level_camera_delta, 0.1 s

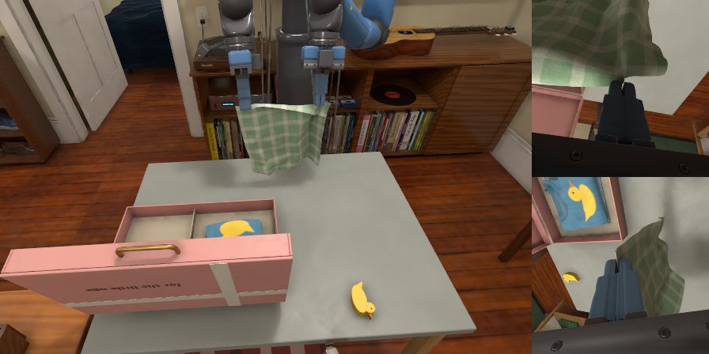R -59 375 674, 5 93 -37, -4 37 93, 2. L 124 371 681, -3 93 -37, 100 5 3, 1. Base. Camera 662, -1 68 74, 100 2 0

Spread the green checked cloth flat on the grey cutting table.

R505500504499500500498 L506500502499500500499
